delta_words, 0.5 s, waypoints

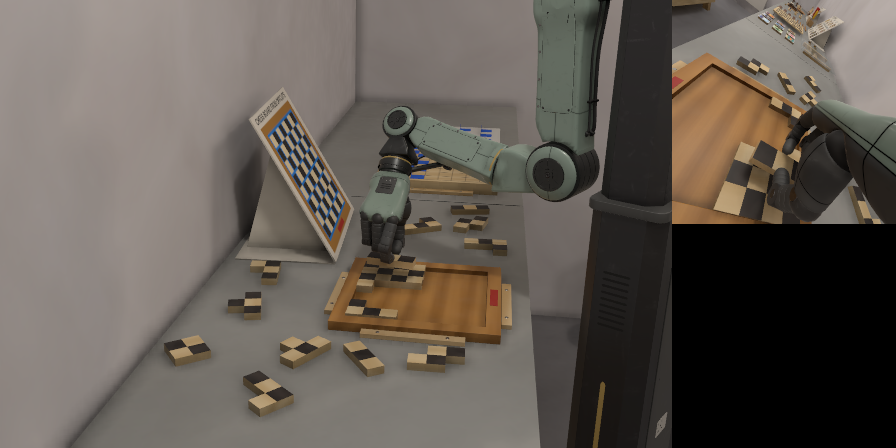R 104 605 1469, 0 100 -3, -39 -3 -92, 12, tips 22 34 130, 25 77 131, 8 54 77, -13 52 68. Base. Camera 660, 0 34 94, 100 0 0

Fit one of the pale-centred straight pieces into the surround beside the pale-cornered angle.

R right 10 down 16 near 50 tipnear 1 ccw 11 close 12t502516493i502485493m500500500r500500500
